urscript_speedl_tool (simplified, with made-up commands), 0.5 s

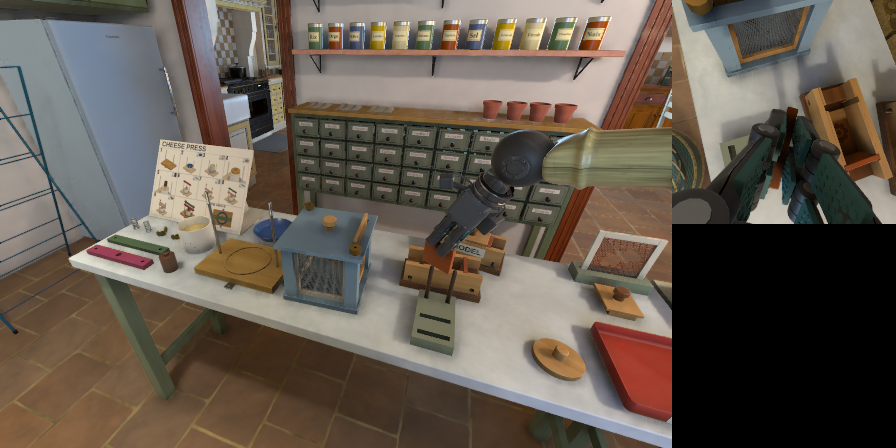R 224 359 535, -28 90 34, 78 1 63, 9. Base. Camera 581, 0 51 86, 100 0 0

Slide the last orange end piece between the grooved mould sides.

speedl(in_tool([0.066, 0.073, 0.033, -0.31, 0.00, 0.64]), a=5)
rq_move(255)
set_base([0.000, 0.000, 0.000])
